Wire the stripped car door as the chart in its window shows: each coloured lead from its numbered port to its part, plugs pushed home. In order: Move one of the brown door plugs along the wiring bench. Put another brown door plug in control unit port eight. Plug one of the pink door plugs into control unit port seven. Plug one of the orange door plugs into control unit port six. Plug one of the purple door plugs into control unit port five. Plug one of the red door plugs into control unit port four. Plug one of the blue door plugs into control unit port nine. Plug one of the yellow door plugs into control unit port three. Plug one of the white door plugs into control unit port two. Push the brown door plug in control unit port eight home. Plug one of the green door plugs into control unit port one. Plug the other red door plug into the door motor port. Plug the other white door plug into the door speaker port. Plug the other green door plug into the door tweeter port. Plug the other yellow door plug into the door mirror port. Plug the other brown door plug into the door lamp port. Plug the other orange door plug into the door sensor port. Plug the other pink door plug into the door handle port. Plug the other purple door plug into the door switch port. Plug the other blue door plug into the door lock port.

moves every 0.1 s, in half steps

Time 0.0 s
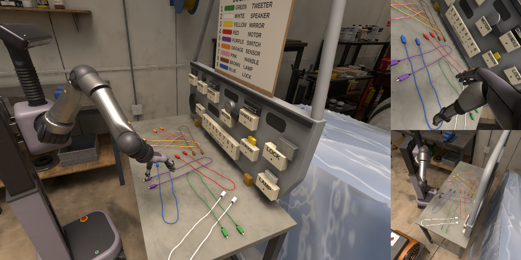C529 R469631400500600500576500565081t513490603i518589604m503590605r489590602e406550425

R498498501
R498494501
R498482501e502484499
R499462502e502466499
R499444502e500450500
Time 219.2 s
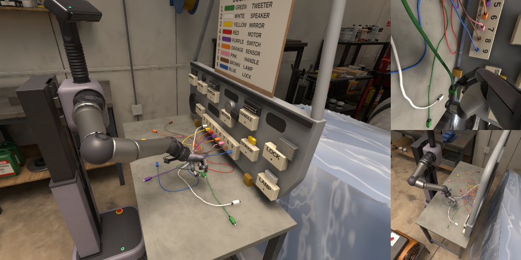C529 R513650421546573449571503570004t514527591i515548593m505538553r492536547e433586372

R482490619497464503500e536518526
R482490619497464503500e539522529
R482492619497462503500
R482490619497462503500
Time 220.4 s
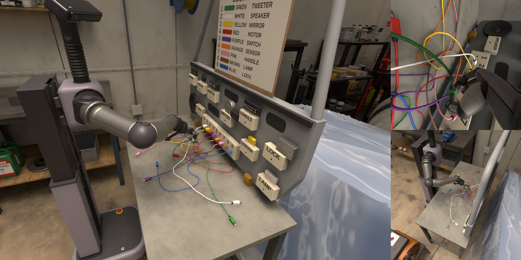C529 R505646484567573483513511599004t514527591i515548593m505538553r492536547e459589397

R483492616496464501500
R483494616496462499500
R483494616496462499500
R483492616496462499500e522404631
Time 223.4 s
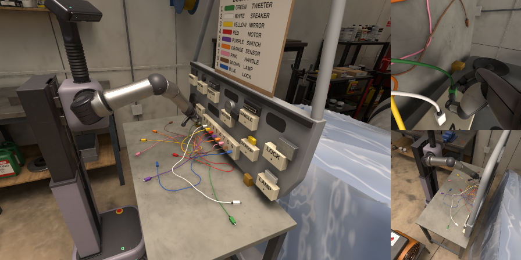C529 R510646535568572513464517592004t514527591i516548593m505538553r492536547e460563459

R508498506
R510496506
R508498506
R510498506
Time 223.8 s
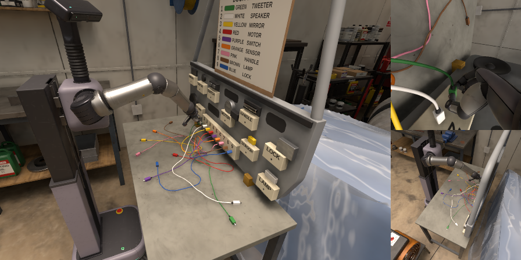C529 R512646536568572513464518592004t514527591i516548593m505538553r492536547e459563462

R507500504
R507498504500500500500
hold
hold
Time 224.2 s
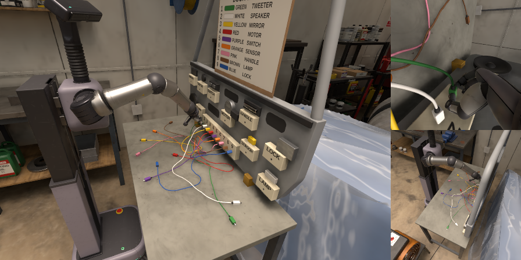C529 R512646537568572513464518592004t514527591i516548593m505538553r492536547e458563464

hold
R507498502
R513498503
R518498506
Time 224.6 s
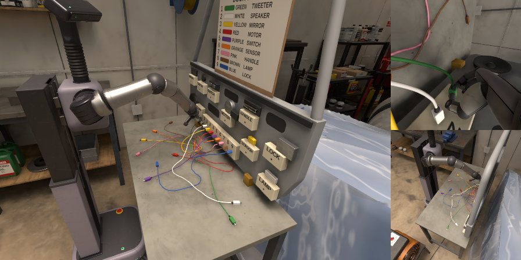C529 R513646537568573513464518591004t514527591i516548593m505538553r492536547e458564464

R522500505
R524500506
R528500505
R526502505
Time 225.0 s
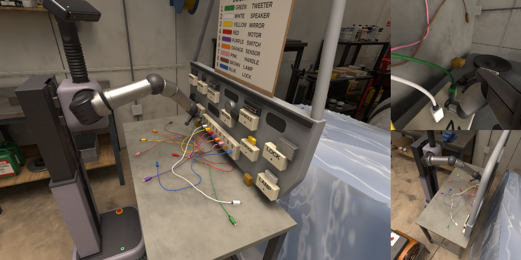C529 R515646538567573513463518591004t516527591i516548593m505538553r492536547e457565466

hold
R517500502
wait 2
R509500502t501513494i502487492
R498498501t499500500i500499500
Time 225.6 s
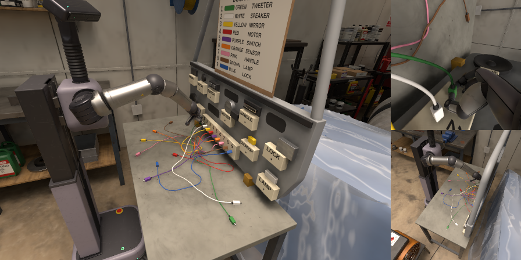C529 R515646538567573513463518591004t516526591i516548593m505538553r492536547e457565467

R492492500t500498500i500501500
R485482498t500497500i500503500
R469466494t500496500i500504500
R451452488t499493500i499510499m500499502r500499502
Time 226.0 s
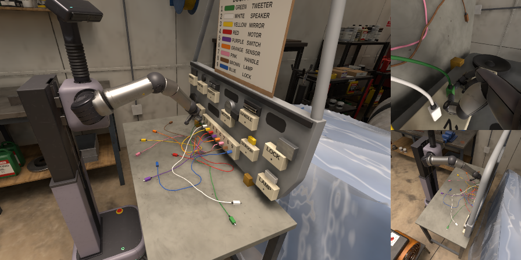C529 R513644537568572513464518592009t516523591i516551593m505538553r492536547e457562464

R437448479t499495500m500500505r500499504
R432452477t499499500i499506499m500499506r500499504
R441462478t499501500m500500505r500499505
R456474483m500500504r500499504
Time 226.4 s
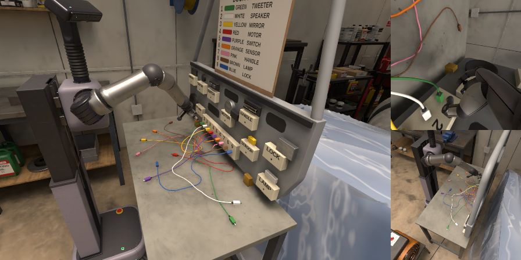C529 R503637534568572513464518592016t515519591i515559592m505537559r492534552e457552457

R475484490i499500500m500500503r500500503
Rr500500502
hold
hold
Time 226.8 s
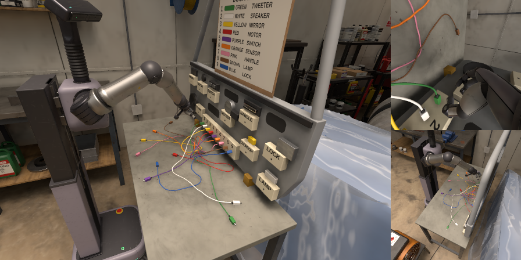C529 R500635533568572513464518592016t514520591i514560592m505537562r492534555e456550455

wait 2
Ri500500501
Rt500495507i499506508
R496500501t500485513i498518513
Rt501476512i499524510
Rt499476505i500519503
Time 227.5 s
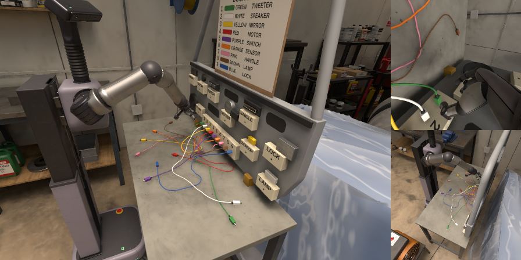C529 R500635533568572513464518592039t515505603i512578605m505537562r492534555e456550455

Rt498485500i501511499
Rt498493499
Rt499497499
hold
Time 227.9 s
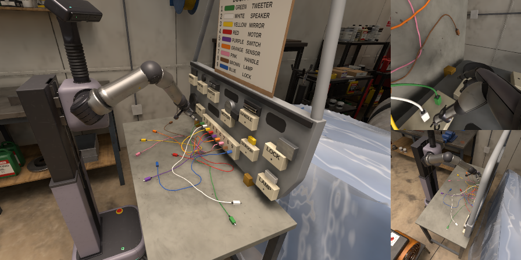C529 R500635533568572513464518592060t513490603i513589604m505537562r492534555e456550455

hold
R497500495499502504500t500507501i500493501
R494502487497506511500t500516501i500484501
R491506475495512520500t500516501i500485501
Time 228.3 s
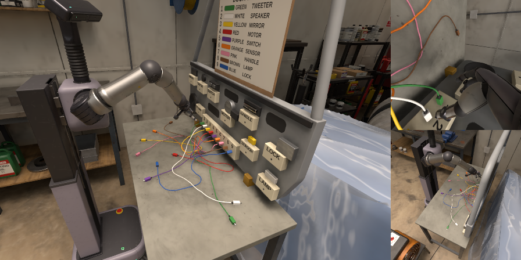C529 R499635531565575511465517592044t513500604i513577605m505537562r492534555e456549456

R489508468495518528500t500513500i500487500
R487510460494522533500t500514500i500487500
R486510456493524537500t500513500i500488500
R486512454493524537500t501511499i501491499m500500499r500500499
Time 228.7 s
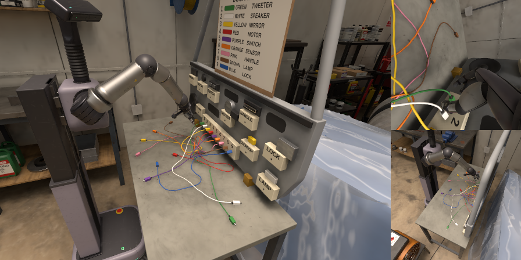C529 R497638525551586501473514595020t513516604i513562605m505537562r492534555e451544460

R486510454496524538500t500499500i500498500m500500501r499500500
R488510454496524538500t500499500i500499500m500500501
R488512454498524538500t500513497i501486497m500500499r500500499
R488514454498524538500t500502500i500499500m499500500r500500501
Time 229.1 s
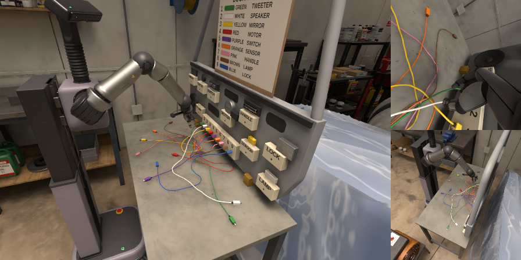C529 R494640517530595494484511598009t513523603i514553604m505536562r491534555e447543463

R488514454498524538500t501509499i501492499m500500499r501500500
R487514450500524539500t500495502i499507502m500500501r500500501
R486516448501524543500i499505501
R486518446504524545500t499495501e520514482
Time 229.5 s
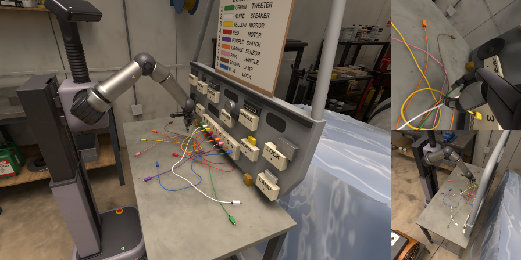C529 R492643508506599492496509600014t513521605i513558605m505536562r491534556e449544462

R488518445504524545500
R488516445505524542500
R486516448506522540500
R486516448508522539500
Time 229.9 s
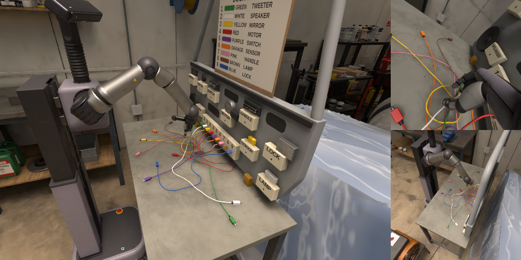C529 R489646499481598496507506600016t512519605i513559605m505536563r491534556e453546458

R486518448508520539500
R487518450508520539500
R487518450510520539500
R487518450512520538500
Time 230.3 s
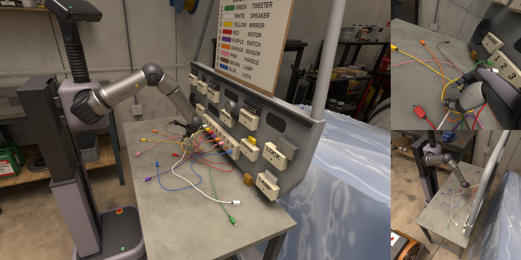C529 R486649491459591505518503598016t512519605i513559605m505536563r491534556e458551451

R484518448512520538500
R485524450514518536500
R486534454513516532500e526550464
R489550468511512524500
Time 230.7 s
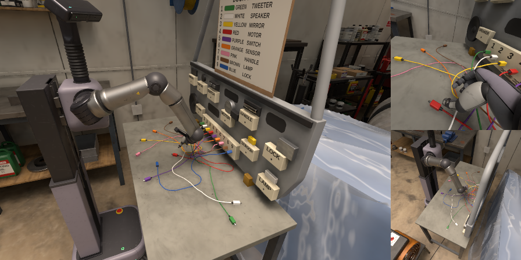C529 R484653483443580517528500596016t512519605i513559605m505536563r491534556e463558443

R492562479506508515500
R495560489502506508500
R495548497
R498526501
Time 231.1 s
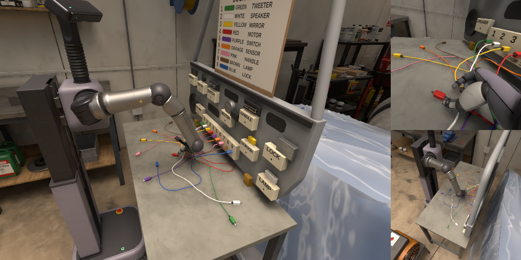C529 R483663481439577520531500595016t512519605i513559605m505536563r491534556e466567441

hold
R498502501
hold
hold
R489506505
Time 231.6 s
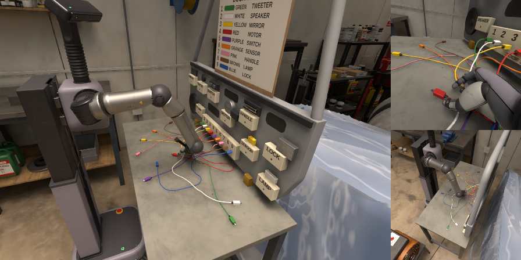C529 R483664481439577520531500595016t512519605i513559605m505536563r491534556e467569441

R481512507
R472522512
R470528512498498499500
R475526509
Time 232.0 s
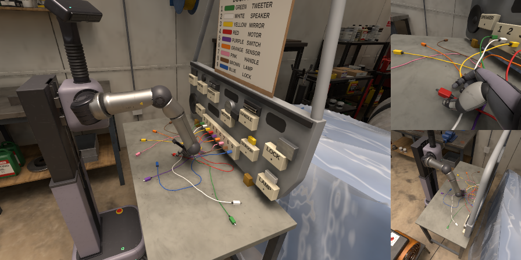C529 R479667483439577519531500595016t512519605i513559605m505536563r491534556e467570441

R483520507
R490510503500500500500
hold
hold
Rt500505500i500496500
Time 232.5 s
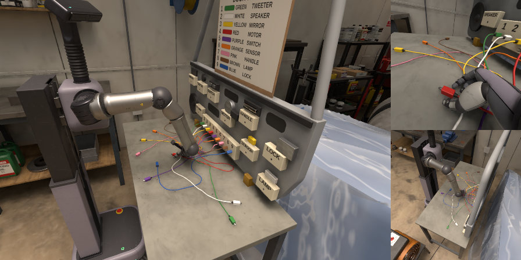C529 R478669483439577519531501595016t513519605i513559605m505536563r491534556e467571442

Rt500506500i500495500
Rt500506500i500495500
Rt499505500i500494500
Rt499505500i500494500
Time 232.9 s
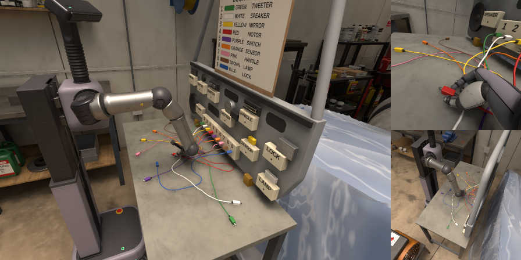C529 R477669483439577519531500595008t513525605i513554606m505536563r491534556e467572442

Rt499505500i500494500
Rt499506500i500493500
Rt500506498i501493498
Rt501515495i503485495m500500498r500500498
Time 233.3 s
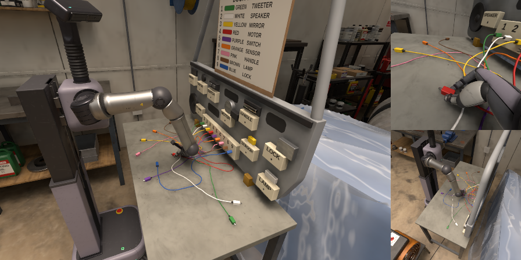C529 R477669483439577519531500595003t513528606i513551607m505536563r491534556e467571442

Rt501523491i504477490m500500497
Rt501524491i504477490r500500497
R499492502m500500497
R499480502r500500498
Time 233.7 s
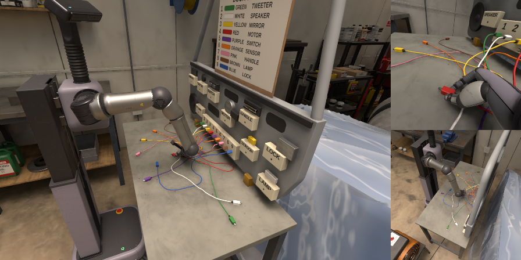C529 R477669483439577519531501595002t513529605i513549606m505537559r491534553e467571442

R499462502t501520493i503480492m500500497r500500498
R498450501t501514495i502485495r500500498e490456503
R498450501t501512496i501487496m500500497r500500498
R498460501r500501498
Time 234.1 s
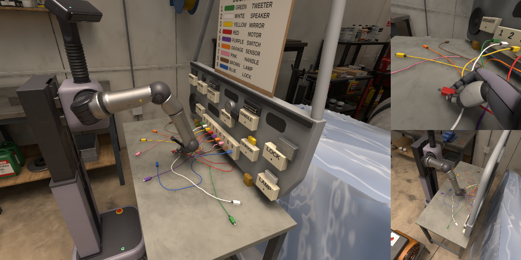C529 R478663483439577519531501595002t512529605i513550606m505537556r491534550e466565442

R499474502m500500498r500501498
Rm500500498r500501498
hold
hold
